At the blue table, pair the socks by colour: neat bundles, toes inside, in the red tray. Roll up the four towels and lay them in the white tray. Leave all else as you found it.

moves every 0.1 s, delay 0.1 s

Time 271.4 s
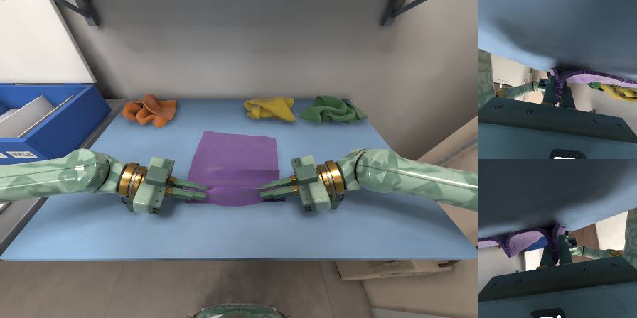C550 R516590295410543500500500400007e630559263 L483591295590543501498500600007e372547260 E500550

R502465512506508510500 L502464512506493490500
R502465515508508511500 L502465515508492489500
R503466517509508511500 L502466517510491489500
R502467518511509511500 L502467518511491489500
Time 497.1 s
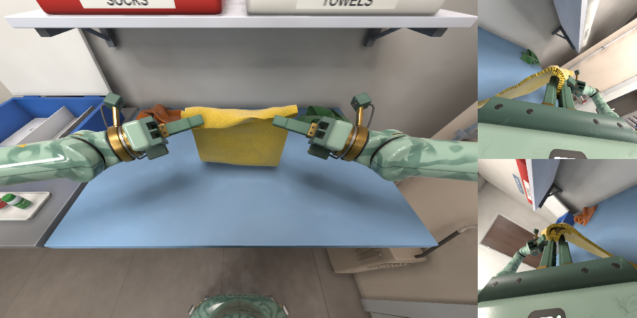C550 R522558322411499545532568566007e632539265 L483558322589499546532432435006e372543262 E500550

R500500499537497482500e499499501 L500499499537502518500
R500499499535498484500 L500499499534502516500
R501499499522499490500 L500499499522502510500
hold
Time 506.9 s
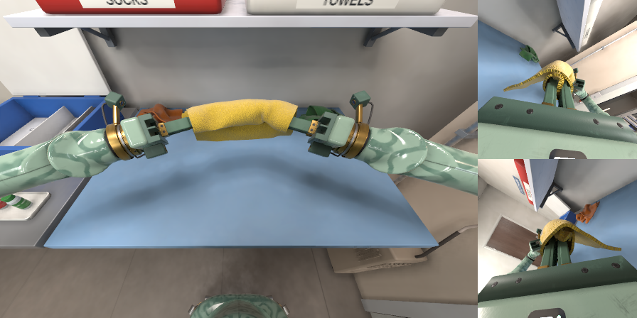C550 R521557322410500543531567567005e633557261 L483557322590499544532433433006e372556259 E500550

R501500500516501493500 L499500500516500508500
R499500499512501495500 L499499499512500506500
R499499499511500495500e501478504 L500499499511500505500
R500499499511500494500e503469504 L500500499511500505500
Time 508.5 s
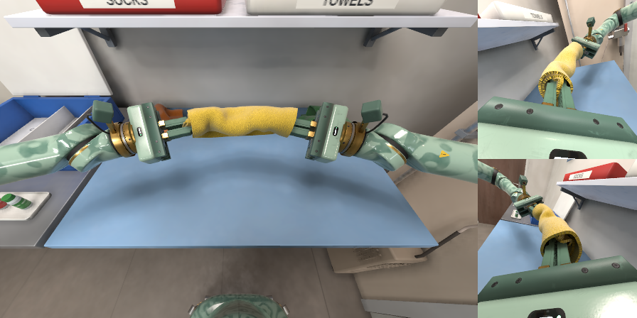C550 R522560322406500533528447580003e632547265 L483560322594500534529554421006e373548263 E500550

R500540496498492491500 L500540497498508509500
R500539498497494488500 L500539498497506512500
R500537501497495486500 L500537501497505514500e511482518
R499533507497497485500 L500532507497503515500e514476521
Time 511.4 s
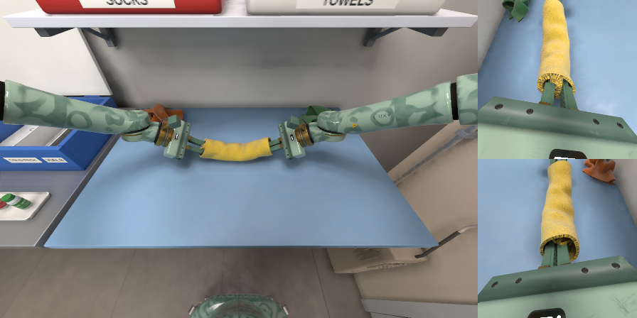C550 R522606343421560514483457589003e601526294 L477604342579560514484543411012e399524290 E500550

L477492495
L479493496e485498487
R500499499 L484494497e486503489
L491497498
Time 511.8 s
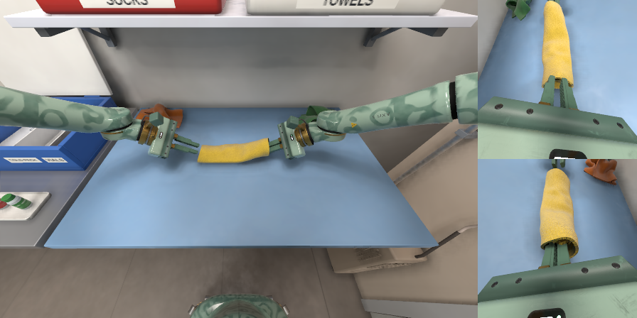C550 R522606343421560513482458589003e601526294 L468601340579560514484543411012e393522285 E500550

hold
hold
hold
L502496501495491496500
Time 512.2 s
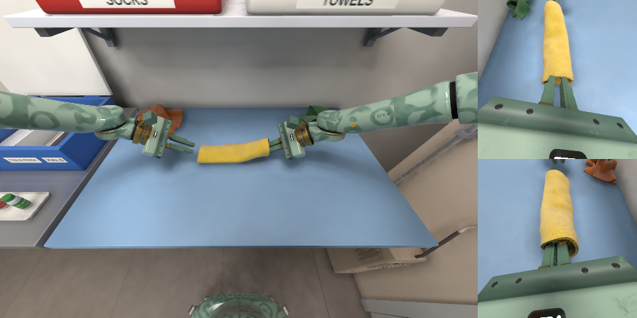C550 R522606343421560513482458589003e601526294 L465600340579560514484542411012e391523283 E500550

L504493504489482492503
L505490506485476489500
L505490507482474488500
L505489507479472486503
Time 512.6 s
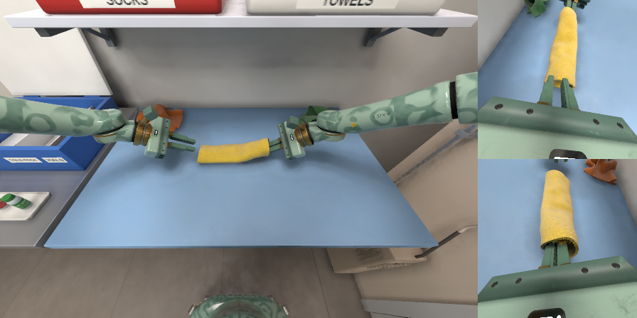C550 R522606343421560513482458589003e601526294 L467598342580555524508530405015e389523281 E500550

L505489507477470485507
L505490507475469485500
L505490507474469485506
L504491506472468484500
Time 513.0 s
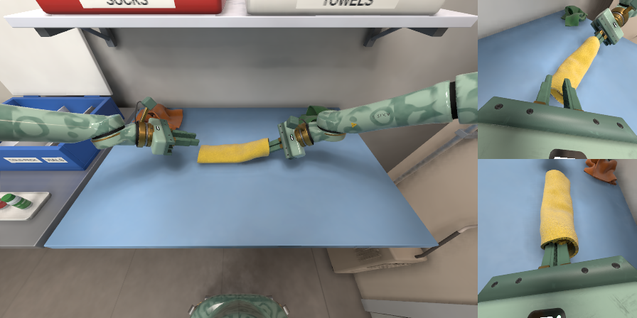C550 R522606343421560513482458589003e601526294 L469593345577549541551493414022e386525279 E500550

L503493504471468484507
L503496503470469486500
L504498502470469487508
L505499501469469488500
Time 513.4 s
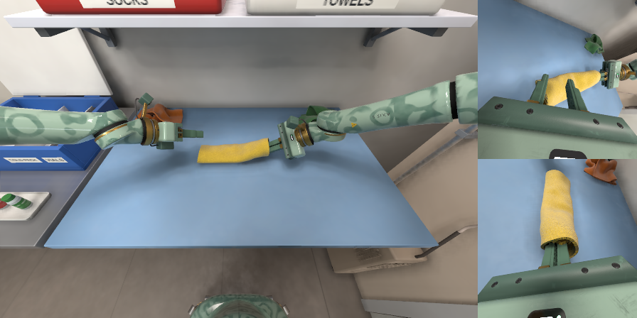C550 R522606343421560513482458589003e601526294 L470591348565554553576450458035e384528278 E500550

L503501499469469488509
L504503497469470490500
L505505496469470491511e516492514
L505505495470470493500
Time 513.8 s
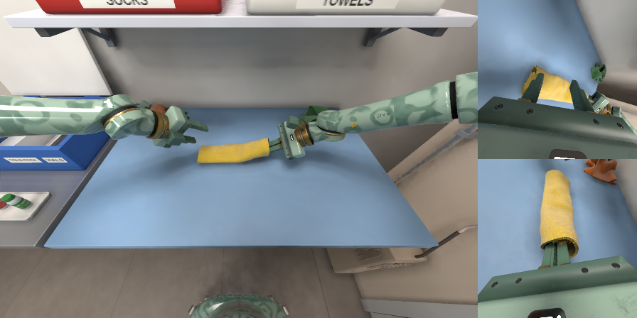C550 R522606343421560513482458589003e601526294 L472591348551569551570432522052e387529281 E500550

L505506493471471494512
L506505492471472494500
L506505491472473495513
L506505491474475496500
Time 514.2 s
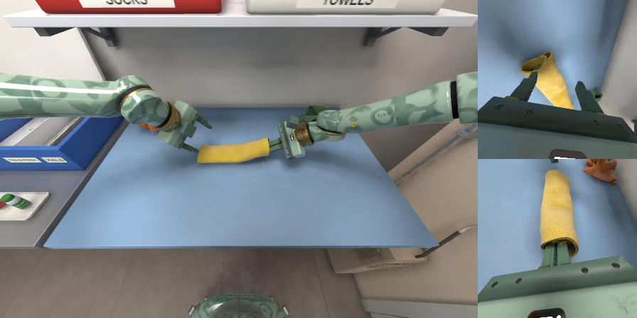C550 R522606343421560513482458589003e601526294 L474594345540584536542448574075e394526287 E500550

L505505491475477497514
L505503492477479498500
L504502493481482498500
L503501496489489499500
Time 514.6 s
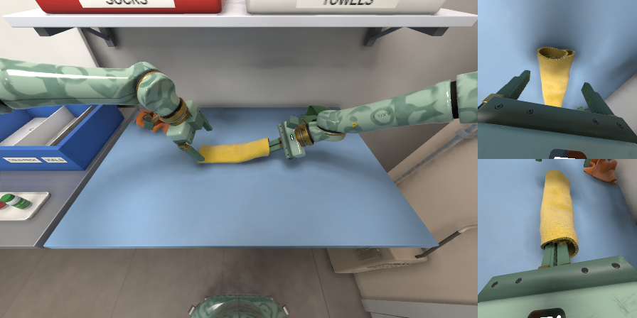C550 R522606343421560513482458589003e601526294 L476596342534593516509480598102e401527292 E500550

hold
hold
hold
L503508502499500500500
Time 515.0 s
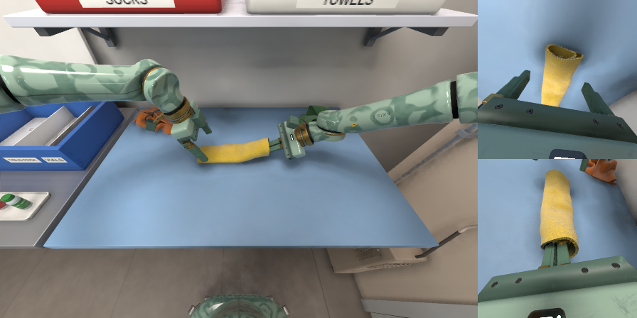C550 R521606343421560513482458589003e601526294 L477596341534594510499490599102e403527293 E500550

L507517503497500500497
L510522504495501500500
L510522504495501500500
L509522504496500499500e515512509
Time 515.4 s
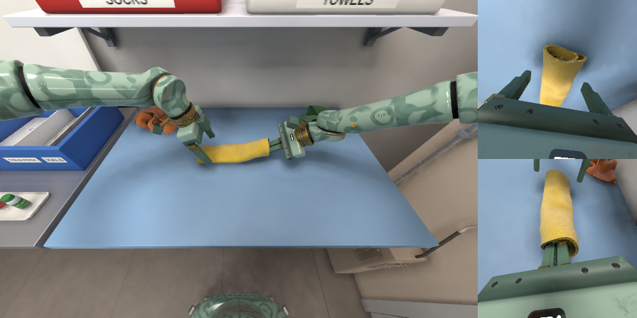C550 R522606343421560513482458589003e601526294 L480602342534594506500494600099e406531296 E500550

L508520504497500499500
L505512503498500500500
hold
hold
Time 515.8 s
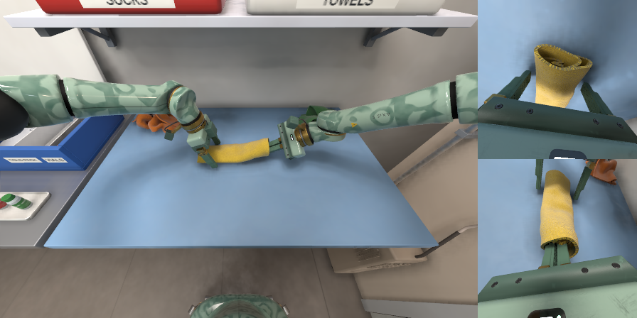C550 R522606343421560513482458589003e601526294 L483611344534594500500500600099e412536299 E500550

L499499499501500500483
hold
L500499499500500500500
hold
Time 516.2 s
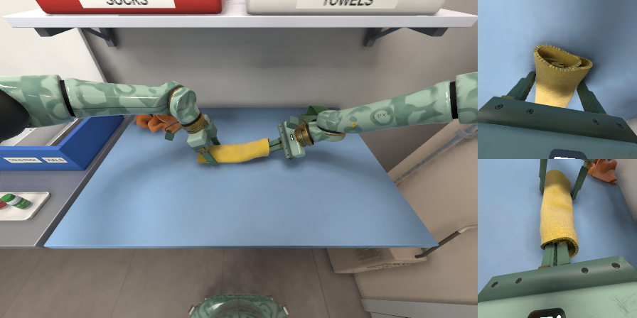C550 R522606343421560513482458589003e601526294 L483611344534594501500499600082e412536299 E500550

hold
L500500500500500500484
hold
hold
L500499499500500500490
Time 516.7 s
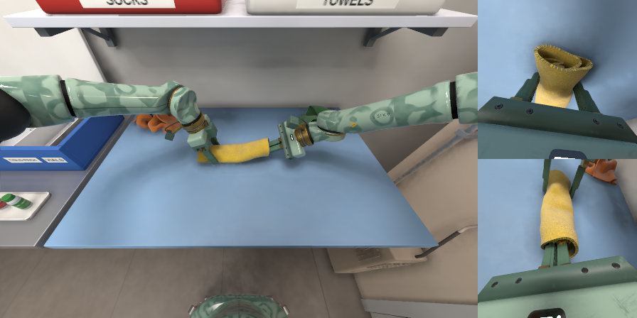C550 R522606343421560513482458589003e601526294 L483611344534594500500500600066e412536299 E500550

L500499499500500500490
L500499499500500500494
hold
L500499500500500500490
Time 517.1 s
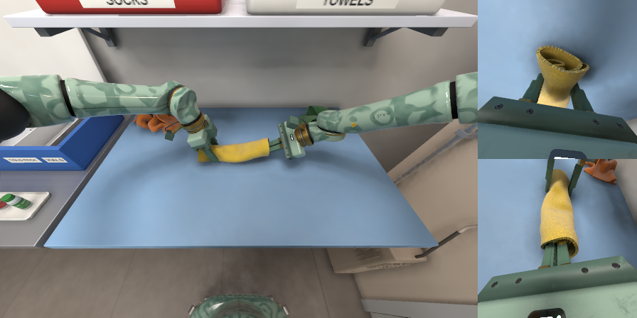C550 R522606343421560513482458589003e601526294 L483611344534594500500500600050e412536299 E500550

L500500500500500500490
L500500500500500500493
hold
hold
